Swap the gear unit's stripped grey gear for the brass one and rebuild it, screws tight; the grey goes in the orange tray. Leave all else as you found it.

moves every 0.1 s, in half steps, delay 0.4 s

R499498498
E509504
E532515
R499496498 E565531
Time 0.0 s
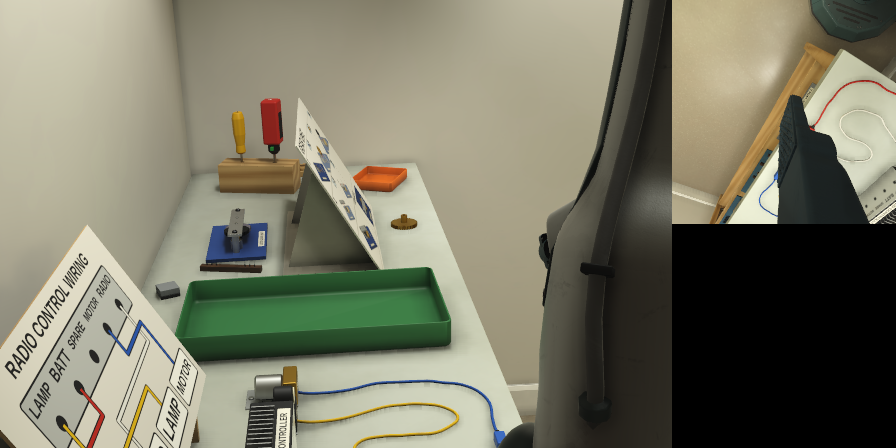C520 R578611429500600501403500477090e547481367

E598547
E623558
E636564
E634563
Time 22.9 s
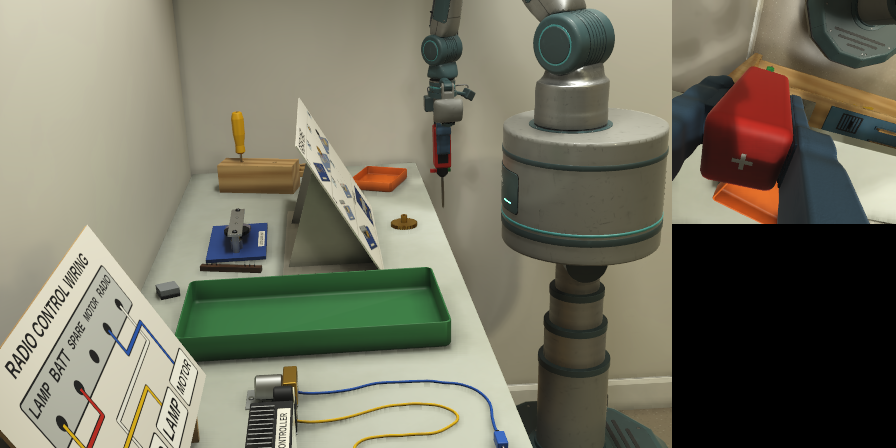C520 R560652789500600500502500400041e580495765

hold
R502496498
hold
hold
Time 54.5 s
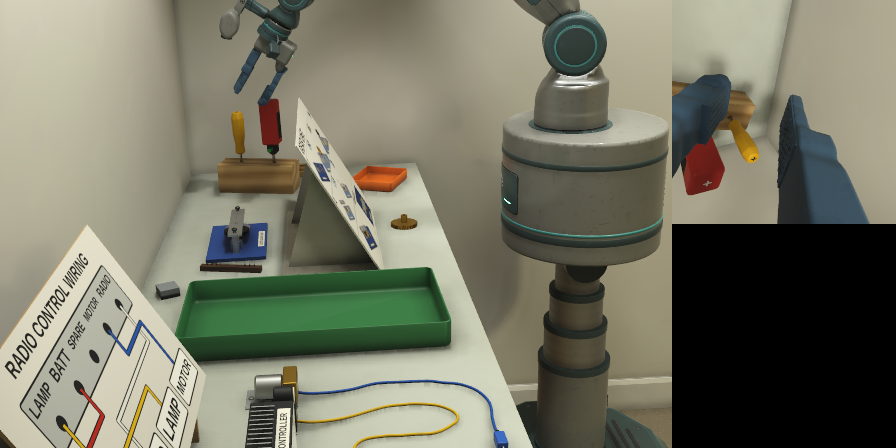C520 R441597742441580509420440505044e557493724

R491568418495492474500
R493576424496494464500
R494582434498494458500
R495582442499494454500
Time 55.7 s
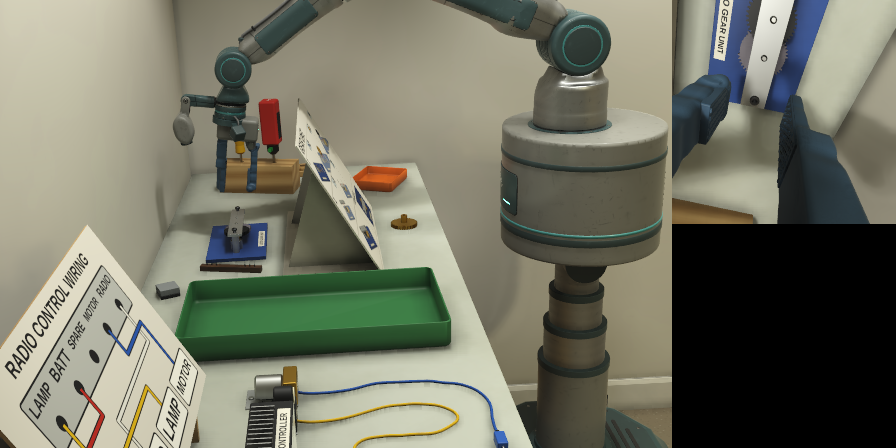C520 R435641696487599499401487494044e529529705

hold
R502496500
hold
hold
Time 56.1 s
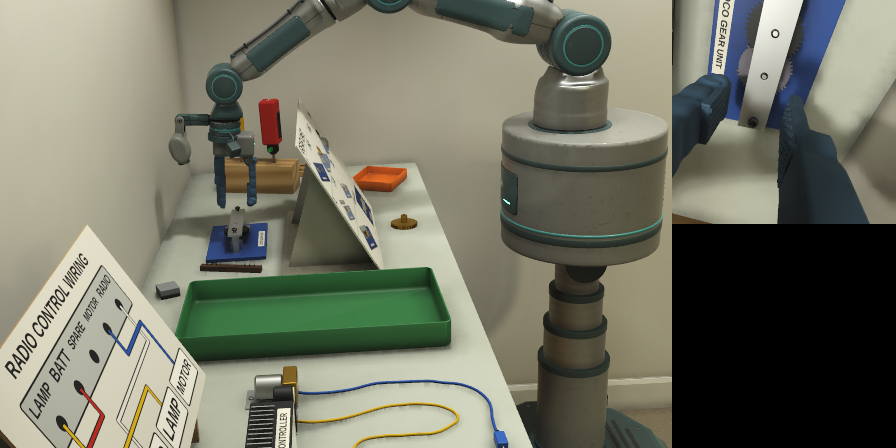C520 R435648694491600500401491494044e525538704

hold
hold
R502498504
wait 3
R506508502
R512522505500498500500
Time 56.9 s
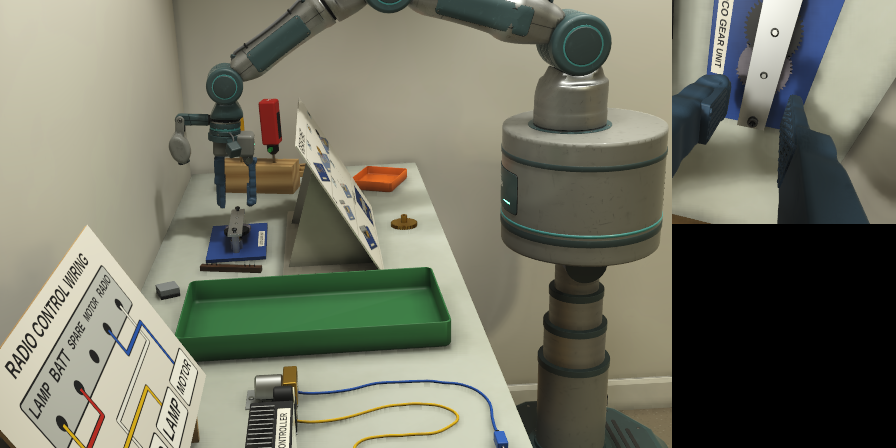C520 R435648695491600499401491494044e525538704

R510532505
R506532502
R506524500
R508514501
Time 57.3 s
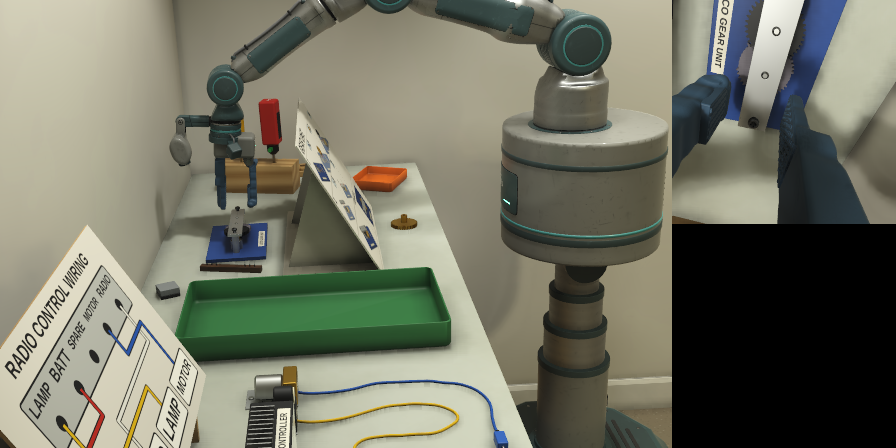C520 R435648695491600499401491494044e525538704

hold
hold
R502496500500500500460
R502498500500500500460
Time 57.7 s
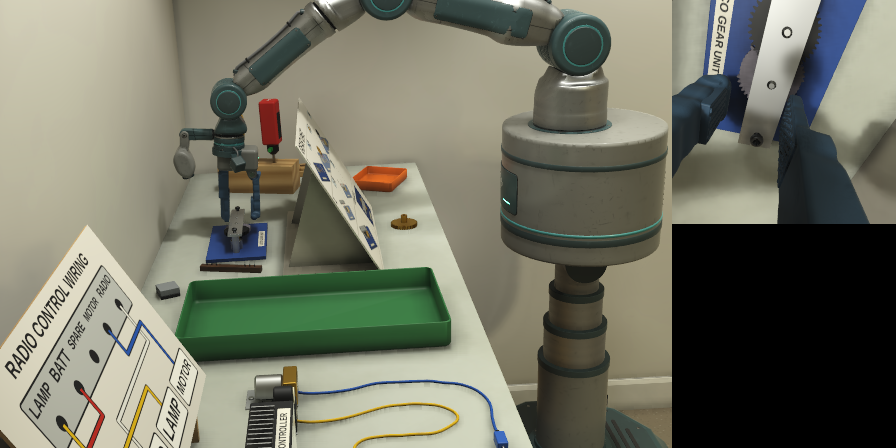C520 R436656695491600499401491493044e524541704

R502498500500500500460
R502498500500500500472
hold
hold
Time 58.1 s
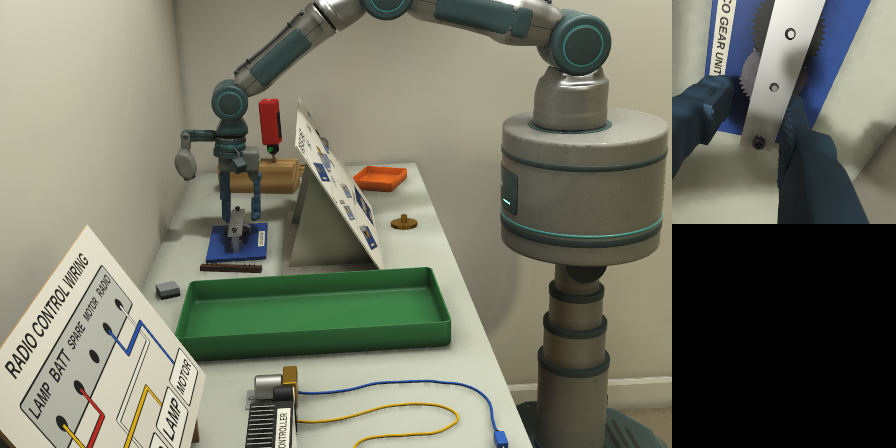C520 R437656695491600499401491493035e524542704

R502488500
R502480500
R502476502
R504480502
R504486500
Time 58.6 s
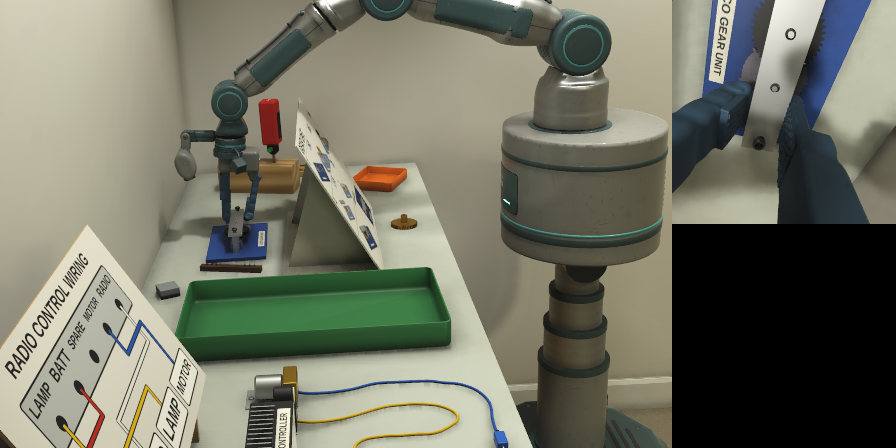C520 R437656695492600499401492493027e524542704

hold
R502496500
hold
hold
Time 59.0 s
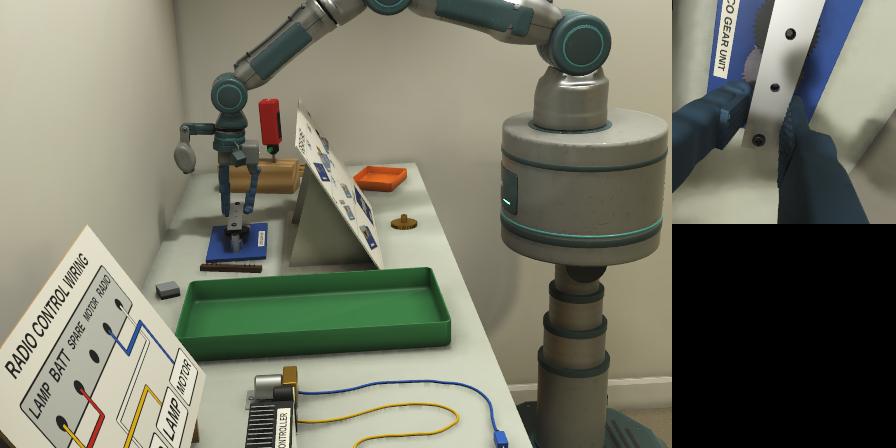C520 R437652695491600500401491493027e524539704

R509496519500496500500
R516494537500492500500
R522494554498488500500
R524494561498486500500
R524498563498486500500
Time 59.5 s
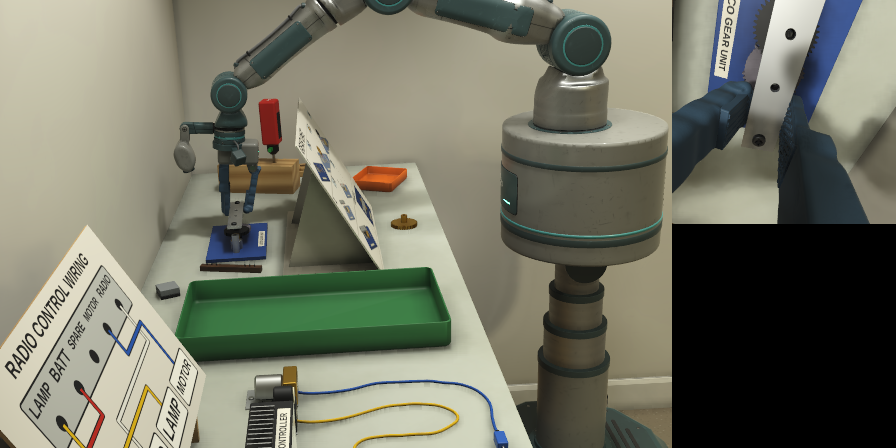C520 R437652695492600500401492493027e525539704

R524504558500486500500
R517520540500490500500
R508534520
R505546507
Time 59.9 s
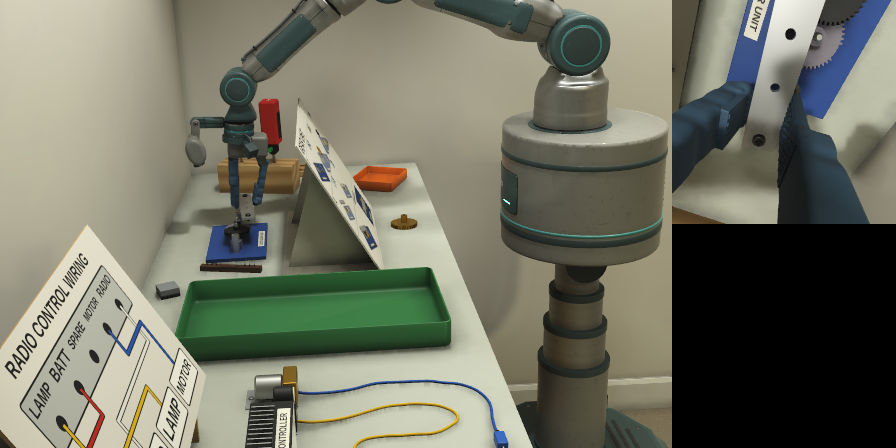C520 R441652707491600498402491484027e526534710

R504548501
R502538500
R502526498500498500500
R502512498
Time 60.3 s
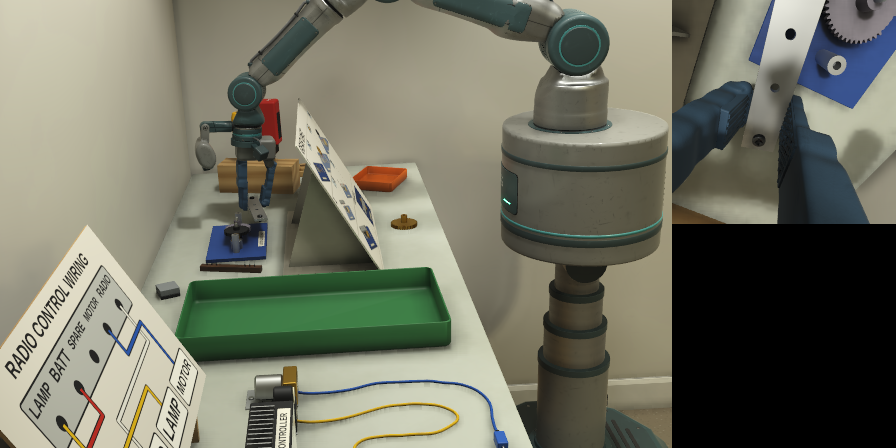C520 R443656715491600497403491478027e526534716

R502502499500500500510
hold
hold
hold
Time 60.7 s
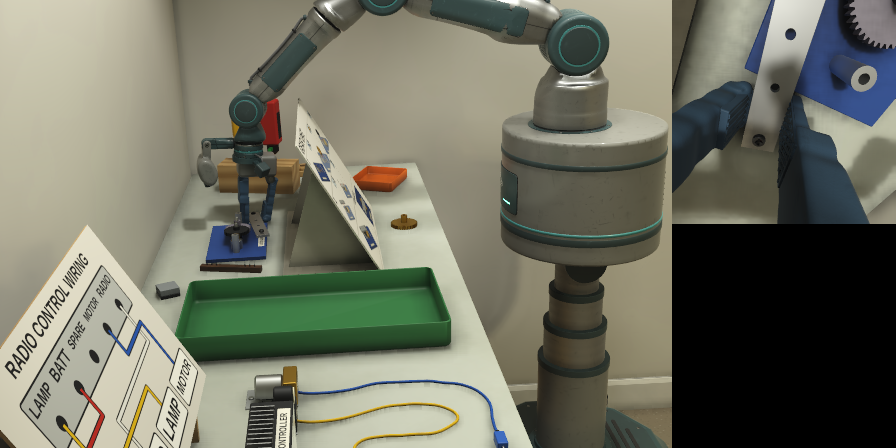C520 R444666715492600497403492477027e524541716

hold
hold
R498484500
R496464499
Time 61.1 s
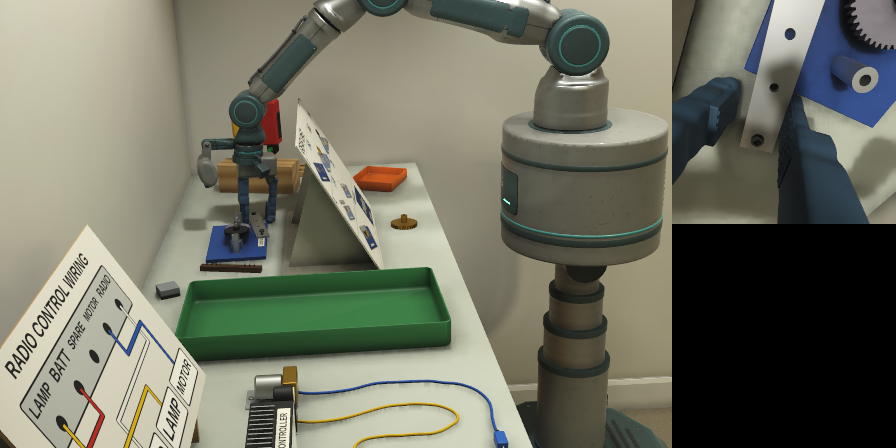C520 R444666715492600498403492477037e523541716

R497438495
R500420490500502500527
R499414469500504500500
R494420445500506498500
R484440423500508498500
R477464410500510498500
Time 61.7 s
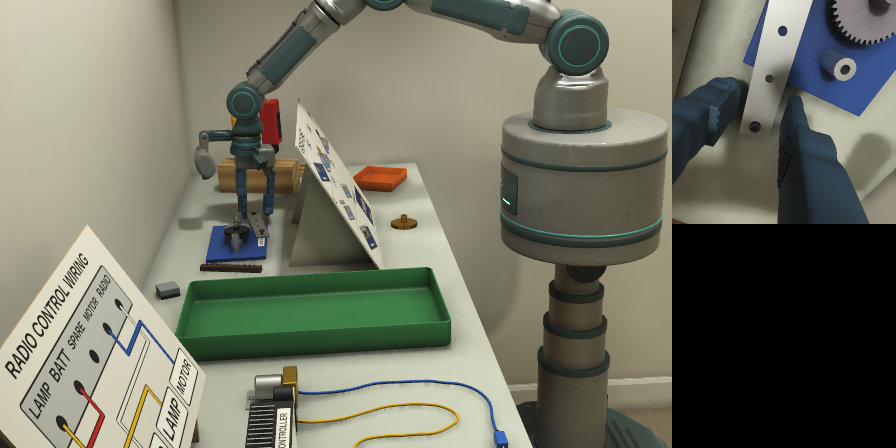C520 R443659715492600497403491477037e525537715

R473490404501512496500
R472510408501514496500
R478528424500512498500
R486536446500510500500
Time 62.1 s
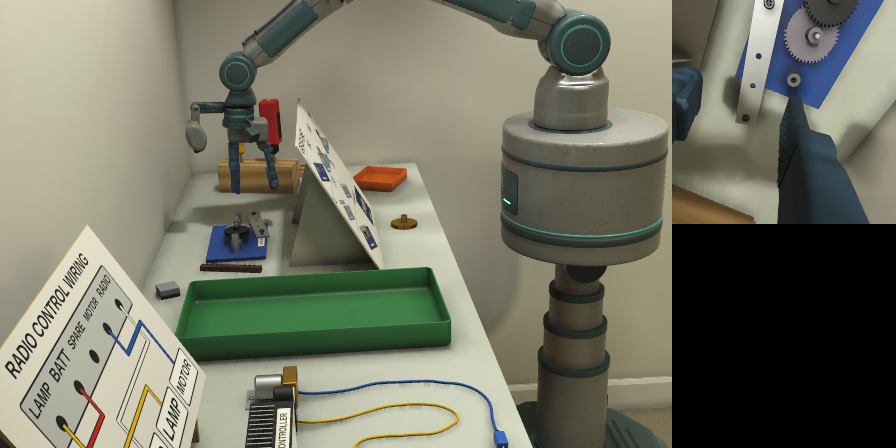C520 R441643704492600498402492482064e528529709

R494536471
R499528492500502502500
R502514500
R502504502
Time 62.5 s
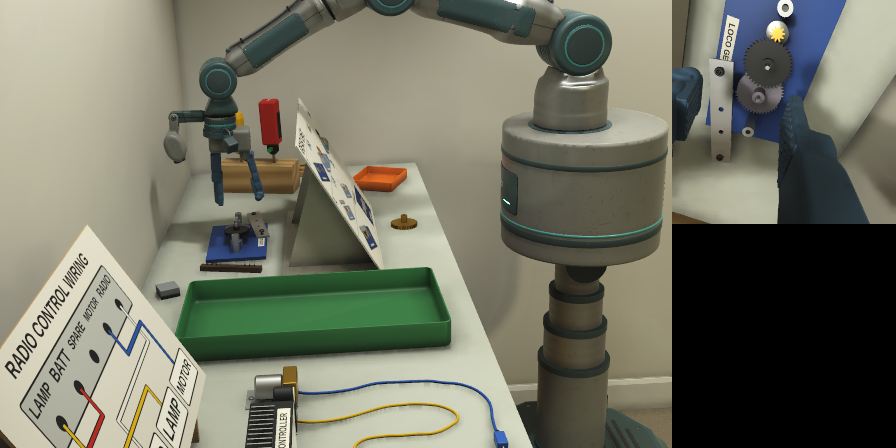C520 R435644684495600499401495491064e525541699

hold
hold
R504496500
hold
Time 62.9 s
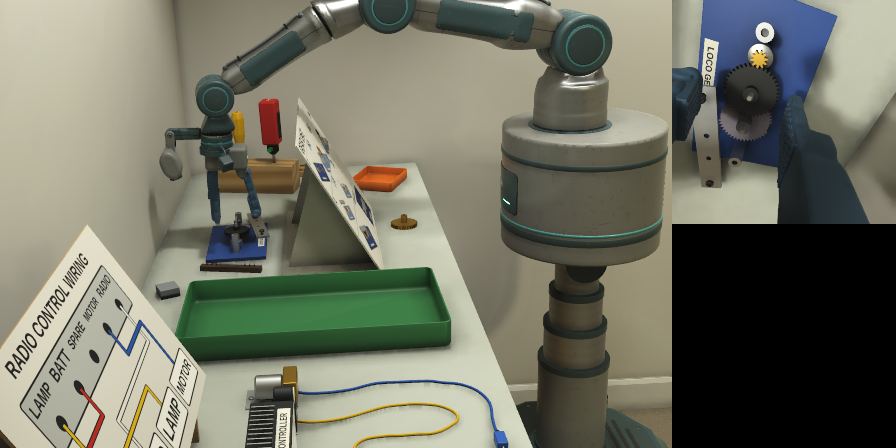C520 R434651680495600500400495494064e523547696

R504498500
R506510502
R508524500
R506530500
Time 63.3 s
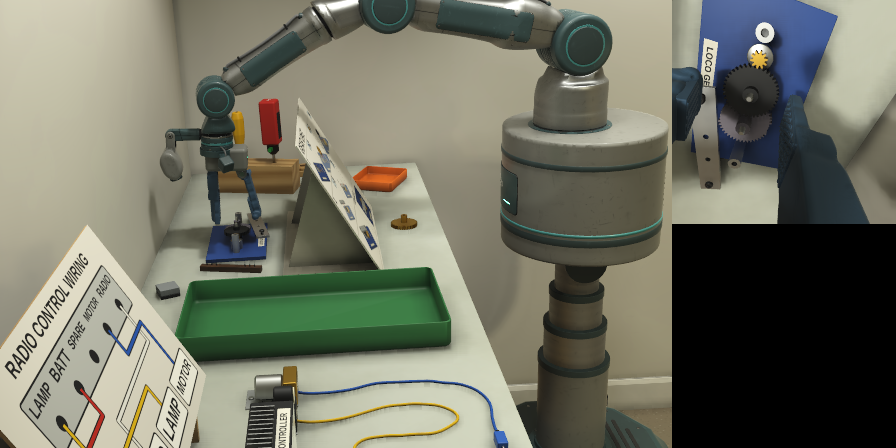C520 R434651680495600500400495494064e523547696

R506530500
R506522502
R506512502
R504504502
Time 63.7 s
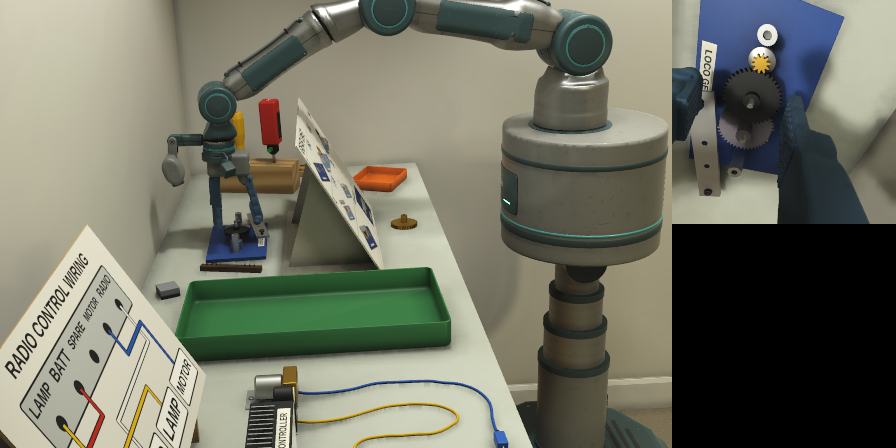C520 R434655680495600500400495494064e523548696

R504500500
hold
R504496500500500500460
R504496502500500500460
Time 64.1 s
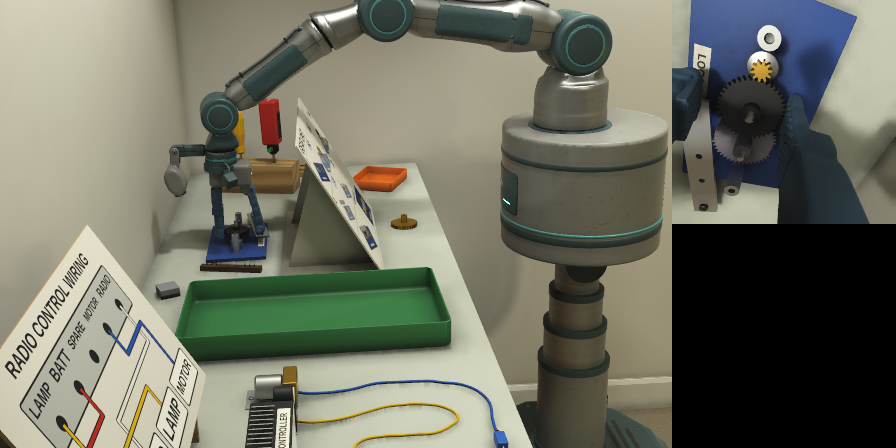C520 R435659680495600500400495494064e522551696

R504496502500500500460
R504496502500500500460
R502496500500500500490
R502496500500500500490
R502498502500500500490
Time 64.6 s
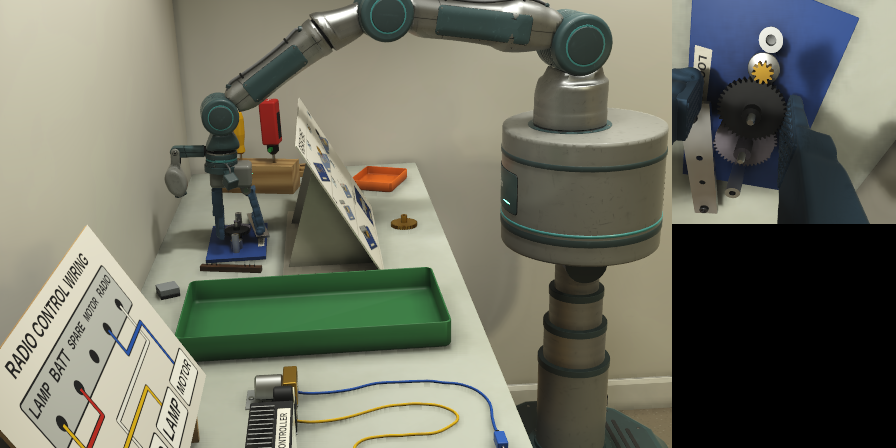C520 R435660680495600500400495494058e522551696

hold
hold
hold
hold
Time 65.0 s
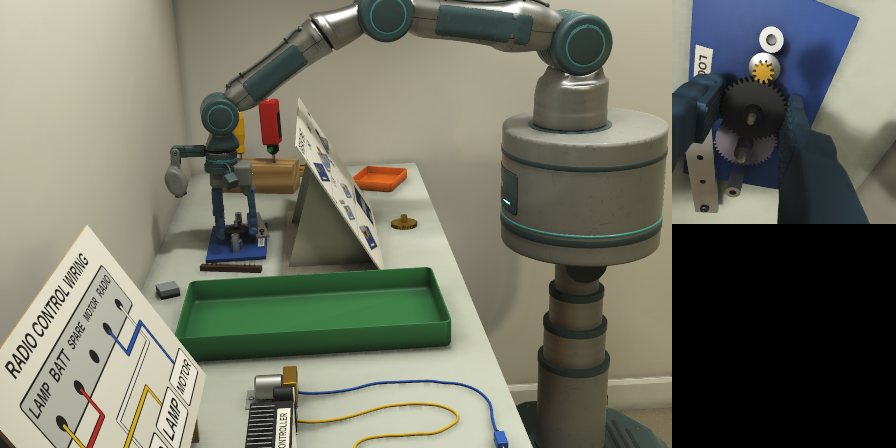C520 R435660680495600500400495494048e522551696

hold
R502482500
R502464500
R502452502
R504452504
R505464512
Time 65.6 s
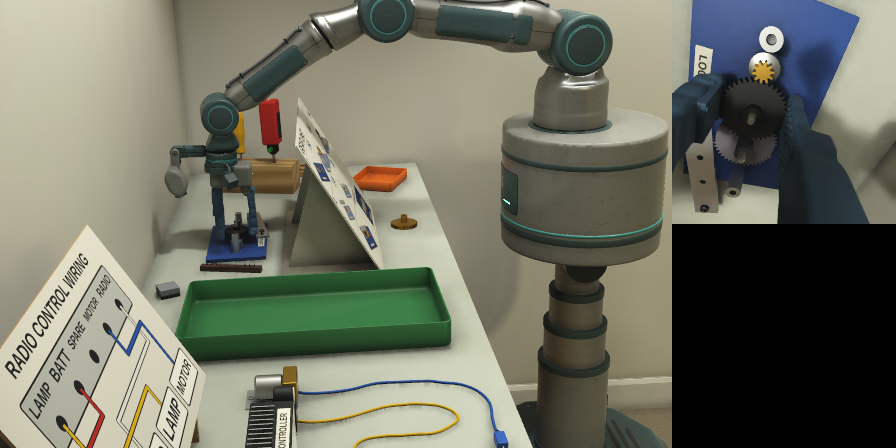C520 R435660680495600500400495494048e522551696

R508476529500496500500
R511480551500492500500
R515476571500490498500
R514480588498488498500
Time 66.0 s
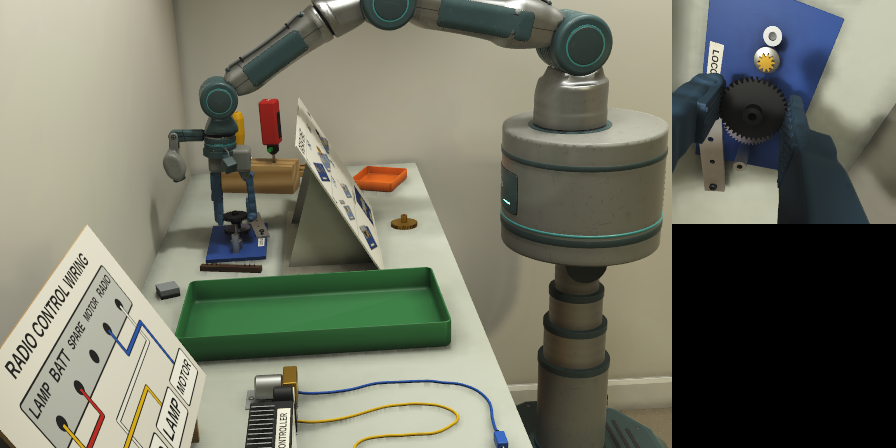C520 R435651681495600500400495494048e524545696

R514488596498486500500
R509500600500484500500
R506512600502482500500
R502524600500482500500
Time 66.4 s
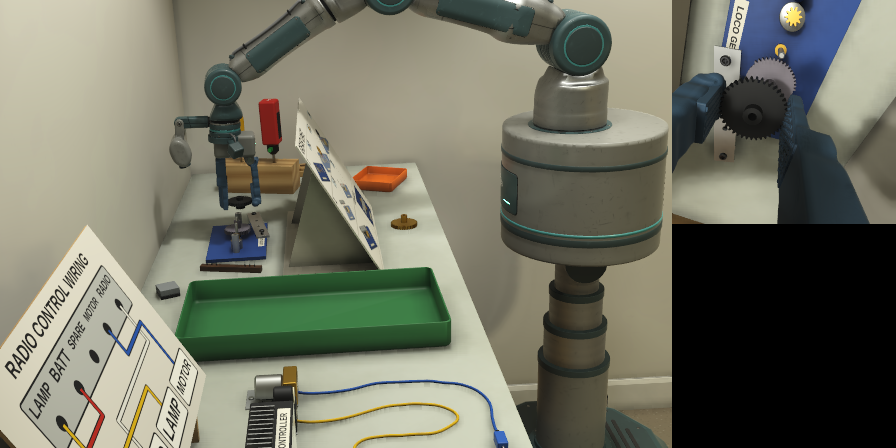C520 R437647693495600499401495488048e525539702

R502530597500482500500
R500538589500482500500
R499542577502482501500
R501548551502486501500
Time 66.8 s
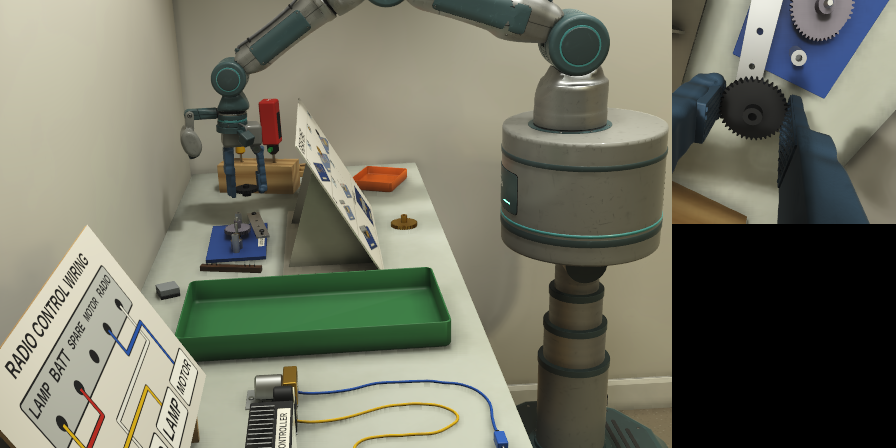C520 R438648715495600498403495475048e525536713

R502548527
R502538510499498502500
R502524501
R503510499
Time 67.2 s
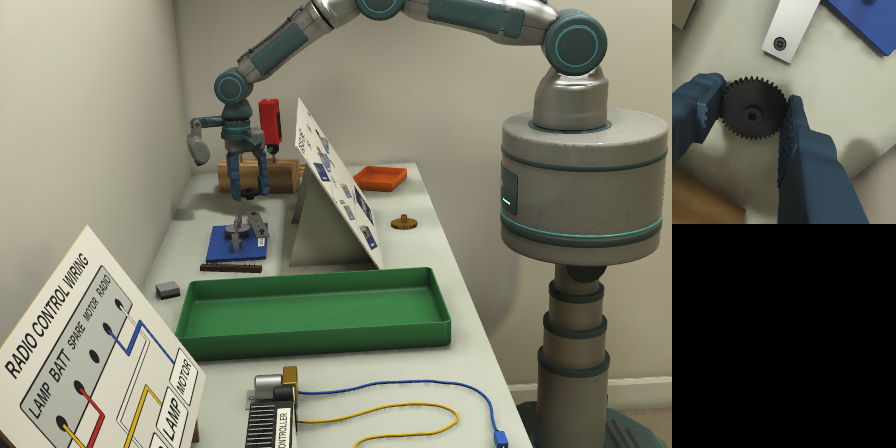C520 R438658733496600498408496462048e523544724

R503502497502500501514
hold
R502502496
hold
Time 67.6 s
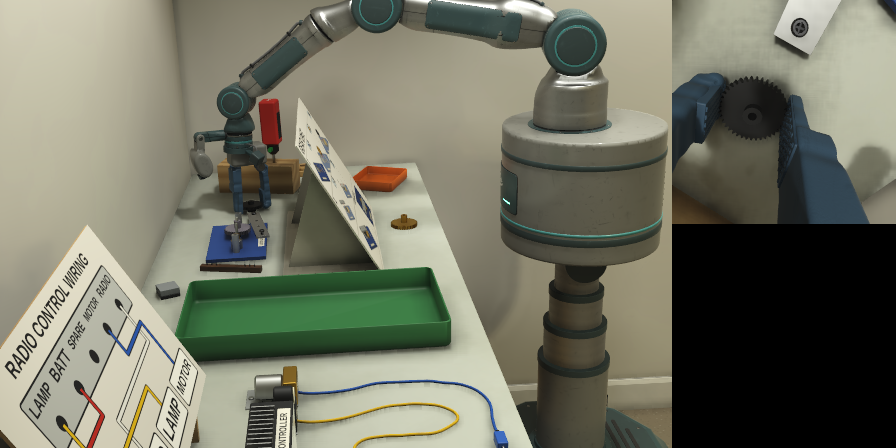C520 R438665736496600497408495460048e522551727

hold
hold
R499482497
R497466497500500500465
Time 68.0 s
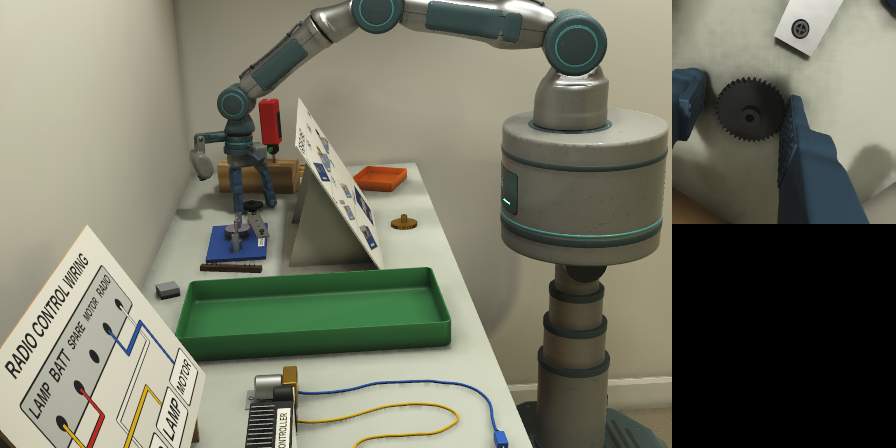C520 R438666735495600498408495460062e522551727

R498448490
R502440481500502500500
R504436460500508500500
R505440437500512500500
R501446416500516500500
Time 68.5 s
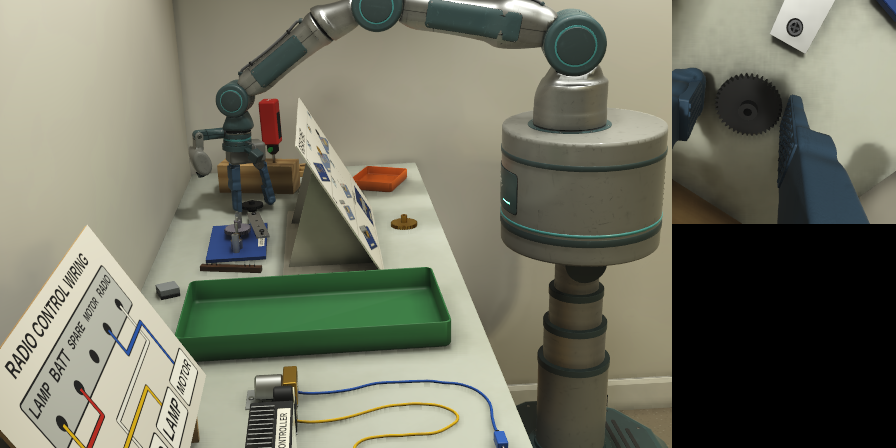C520 R437663735495600498408495460062e522549726

R499456410500518500500
R499466407500518500500
R501476404499520502500
R502488405500522502500
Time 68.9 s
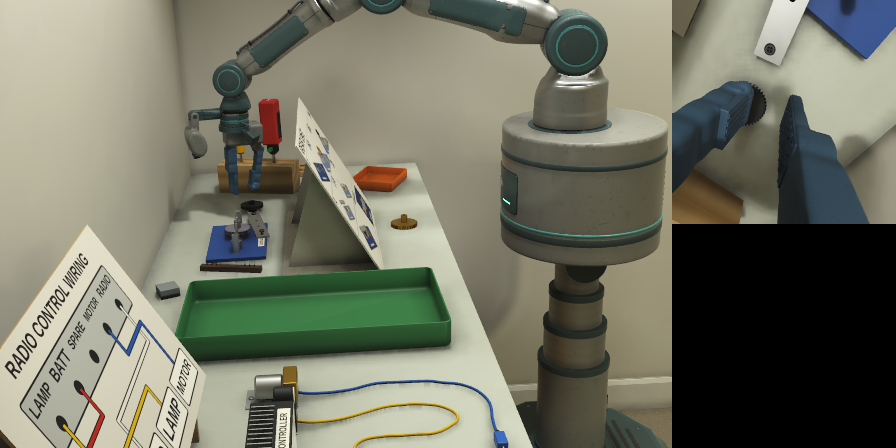C520 R437651729495600498407495464027e524539722

R505502411500522502500
R506520428500518502500
R508528449500514502500
R506528474
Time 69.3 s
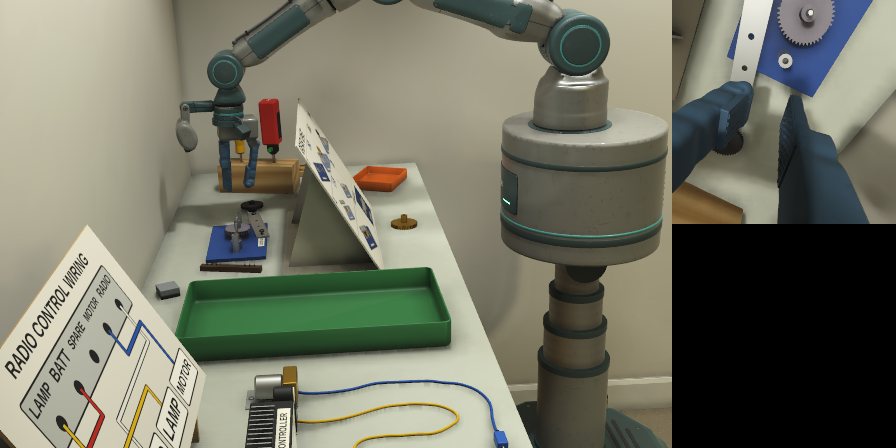C520 R437643707494600499402494479027e526535711

R505524492498502500500
R502514502
hold
hold
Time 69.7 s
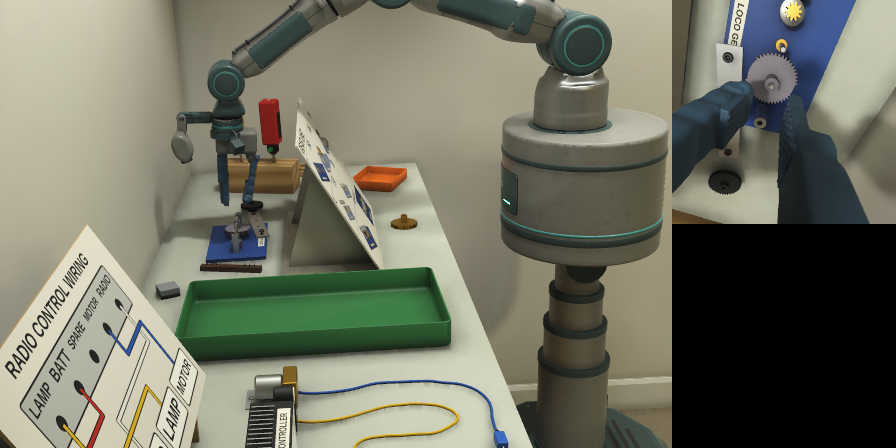C520 R437646691493600500400493493027e526536702

hold
hold
R504510502
R506520502
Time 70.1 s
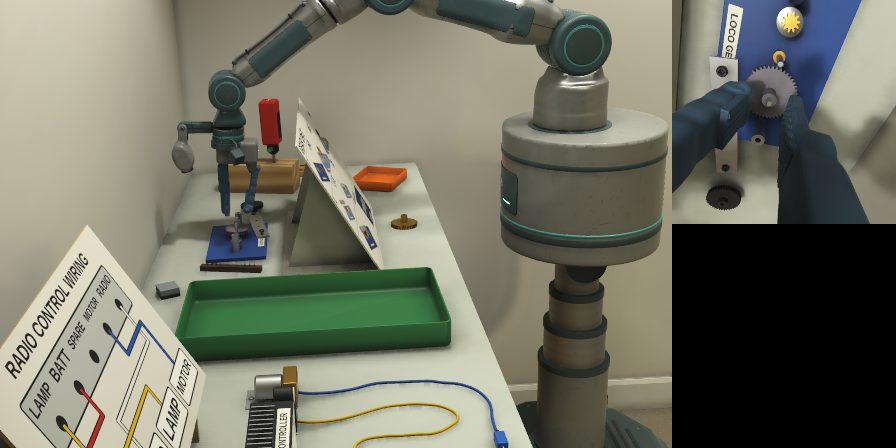C520 R438650689493600499400493494027e525539701

R506528502
R504530500
R506524500
R506512500
R506504502
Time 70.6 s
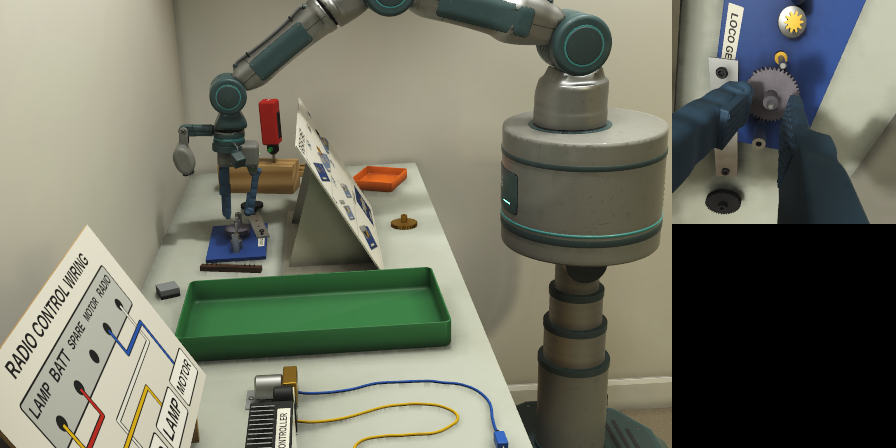C520 R438653690493600499400493494027e525540701

hold
hold
R502498500502500500473
hold
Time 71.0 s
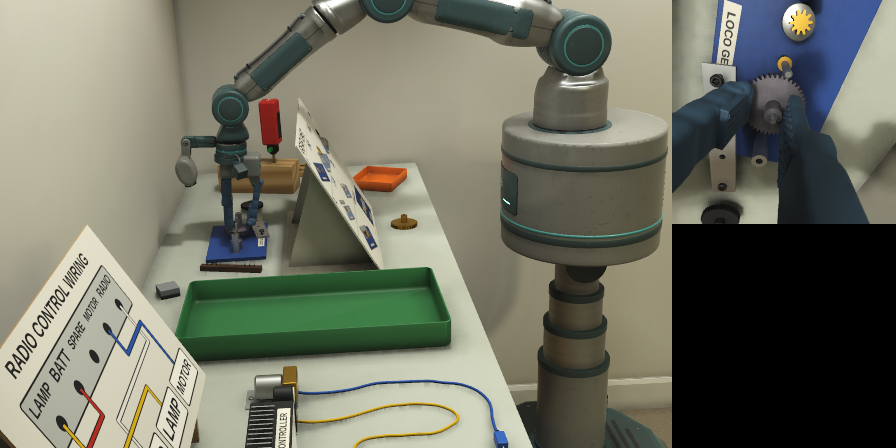C520 R438658690493600499400493494027e524543701

R504498500
hold
hold
hold
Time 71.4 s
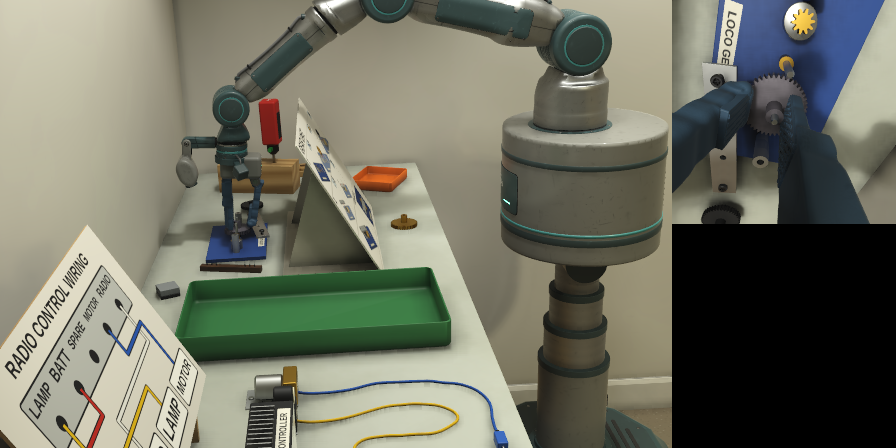C520 R439658690493600500400493494024e524543701

R502480500
R502464500
R502450500
R502450502500500502500
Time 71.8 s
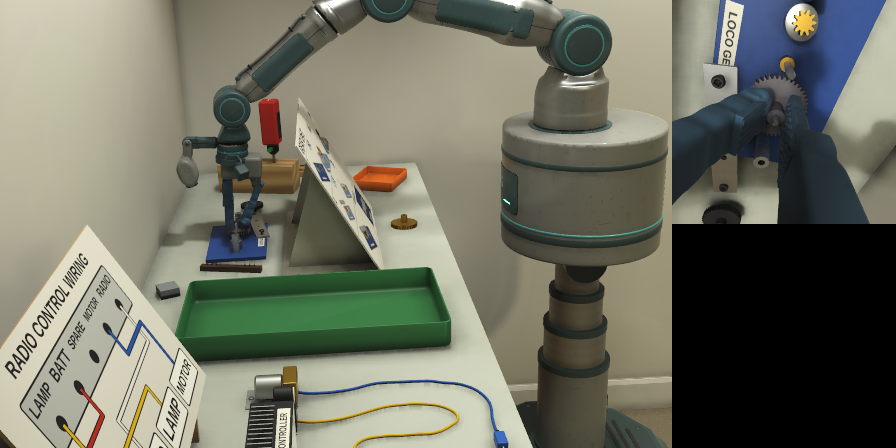C520 R439658690493600500400493494013e524542701

R501454512498498506500
R498456526497498512500
R495446542499498520500
R492430554500498528500
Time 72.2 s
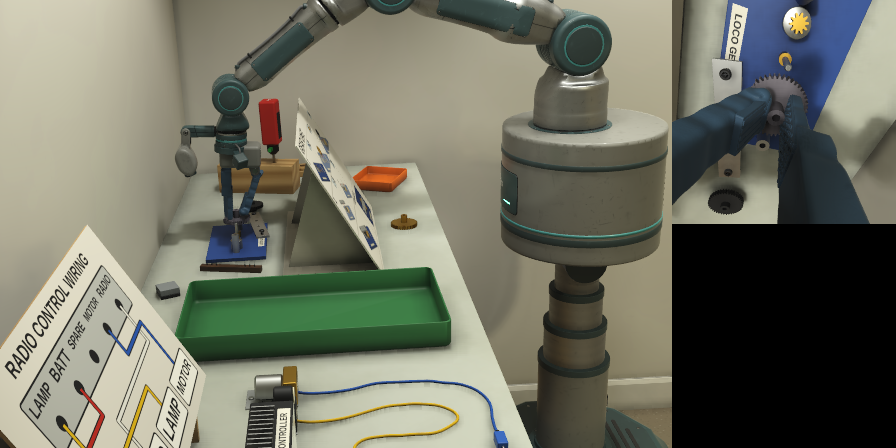C520 R439651690493600500400493494012e525539701

R491418564502498534500
R491412568501498534500
R491412569503498534500
R490412569505498537500
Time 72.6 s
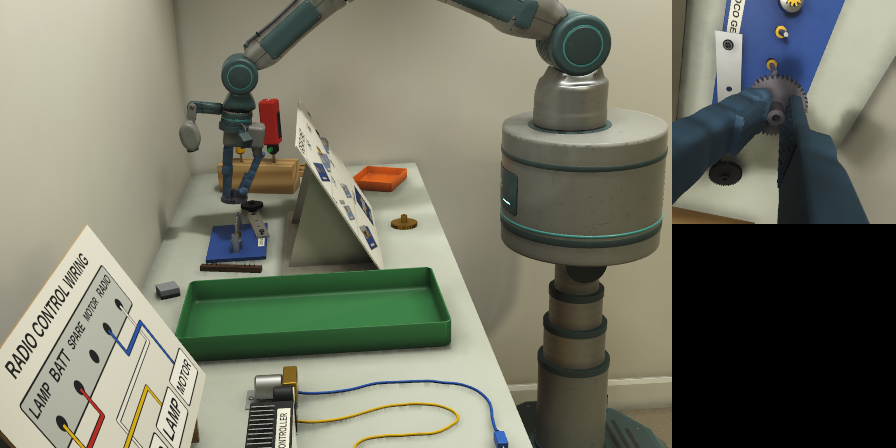C520 R438641696481598499402481492012e529527704

R496414572507498537500
R503416577509498535500
R519424580513500531500
R533434581514500527500
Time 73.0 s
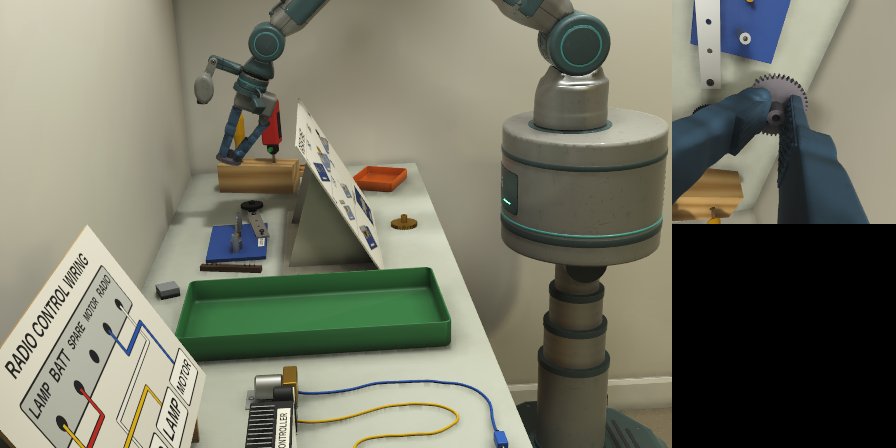C520 R435624709459591499409459491012e540510712

R552454580514500521500
R569474579515500513500
R583496572516500505500
R592514562514502499500
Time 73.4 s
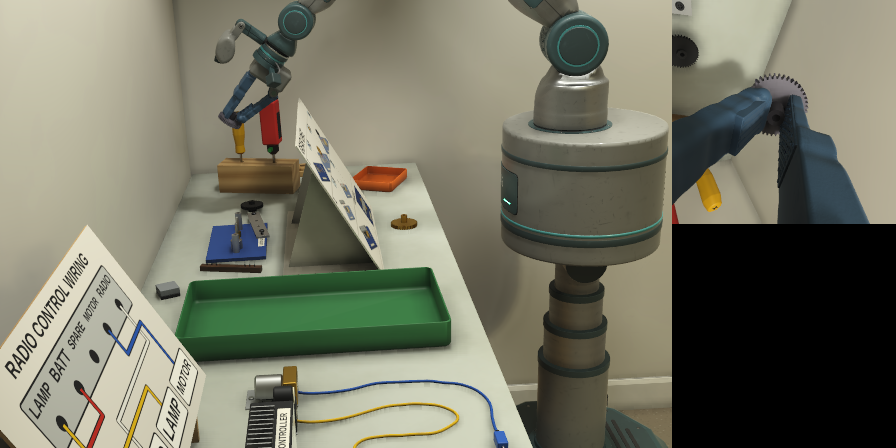C520 R437605728434575506425436485012e552497718

R595530554511502493500
R595538550509502487500
R593544546507502482500
R593546545505500480500
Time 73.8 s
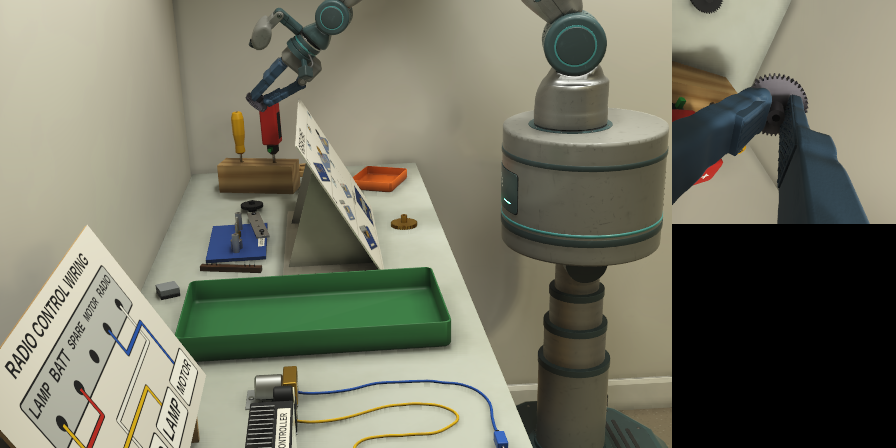C520 R452601744428568513431431477012e563489723

R593552546504500474500
R590556545503500470500
R588560544502500466500
R585564546499500464500
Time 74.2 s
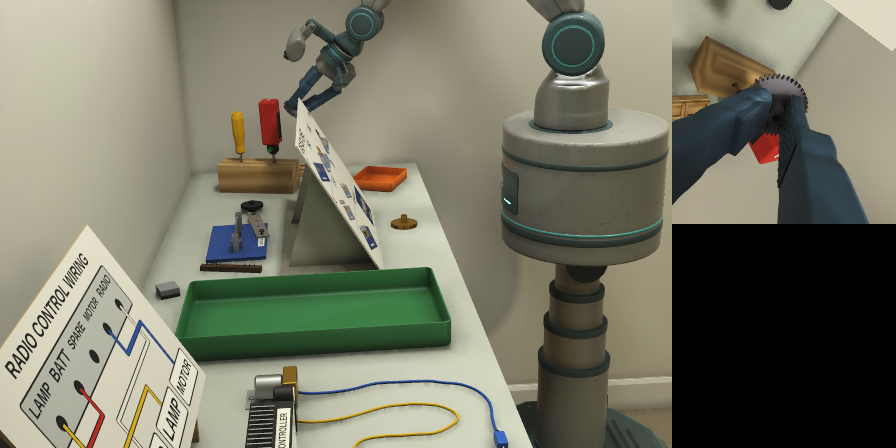C520 R472610755435574518425440474012e569486727

R580566547494498461500
R577568546489498459500
R577570545483498462500
R573572539479496465500
